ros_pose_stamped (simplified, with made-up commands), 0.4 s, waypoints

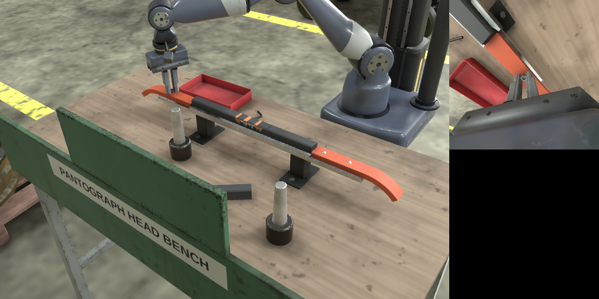R 508 -405 113, -1 0 -100, 93 -37 -1, 12. Base. Camera 1291 498 744, -60 -54 -59, -64 76 -5
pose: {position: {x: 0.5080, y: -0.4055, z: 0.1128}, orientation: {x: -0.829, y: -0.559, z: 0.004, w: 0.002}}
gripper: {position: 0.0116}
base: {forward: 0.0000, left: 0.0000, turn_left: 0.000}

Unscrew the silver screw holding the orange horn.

pose: {position: {x: 0.5087, y: -0.4049, z: 0.1129}, orientation: {x: -0.507, y: -0.862, z: 0.000, w: 0.004}}
gripper: {position: 0.0000}
